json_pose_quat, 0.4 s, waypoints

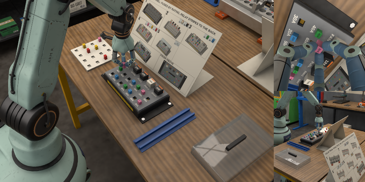R 429 87 96, 1 1 -100, 98 -20 1, 11, tips 0 -13 146, 13 7 146, -12 6 146. Base. Camera -138 -516 861, 48 45 -76, 68 -73 0
{"arm": {"position": [0.429, 0.087, 0.096], "rotation": [0.001, -0.775, -0.632, -0.008], "gripper": 0.011, "thumb": [0.000, -0.013, 0.146], "index": [0.013, 0.007, 0.146], "middle": [-0.012, 0.006, 0.146]}, "base": [0.000, 0.000, 0.000]}

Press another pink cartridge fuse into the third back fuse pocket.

{"arm": {"position": [0.410, 0.037, 0.082], "rotation": [0.000, -0.777, -0.629, -0.004], "gripper": 0.000, "thumb": [0.000, -0.006, 0.142], "index": [0.004, 0.002, 0.142], "middle": [-0.003, 0.001, 0.141]}, "base": [-0.001, 0.000, 0.000]}
